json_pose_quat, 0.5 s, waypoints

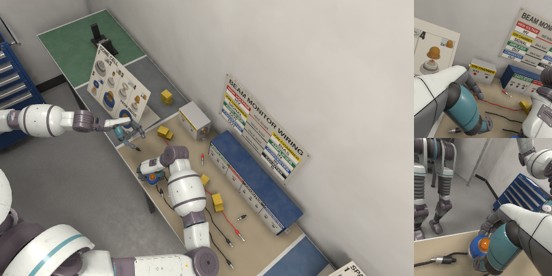R 509 -111 922, -1 0 -100, -47 88 0, 48, tips 21 21 153, 34 88 154, 8 89 154. L 590 27 1029, -5 -78 -63, -100 7 0, 29, tips 21 -24 153, 22 -92 155, 9 -54 92. Camera 116 -538 2293, 46 21 -86, 53 -85 8
{"right": {"position": [0.509, -0.111, 0.922], "rotation": [0.006, 0.241, -0.971, 0.001], "gripper": 0.048, "thumb": [0.021, 0.021, 0.153], "index": [0.034, 0.088, 0.154], "middle": [0.008, 0.089, 0.154]}, "left": {"position": [0.590, 0.027, 1.029], "rotation": [0.316, 0.616, -0.659, 0.295], "gripper": 0.029, "thumb": [0.021, -0.024, 0.153], "index": [0.022, -0.092, 0.155], "middle": [0.009, -0.054, 0.092]}}

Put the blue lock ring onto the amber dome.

{"right": {"position": [0.512, -0.111, 0.917], "rotation": [0.002, -0.213, -0.977, -0.001], "gripper": 0.033, "thumb": [0.023, 0.048, 0.147], "index": [0.032, 0.074, 0.151], "middle": [0.008, 0.076, 0.150]}, "left": {"position": [0.590, 0.027, 1.028], "gripper": 0.030, "index": [0.022, -0.093, 0.155], "middle": [0.009, -0.055, 0.092]}}
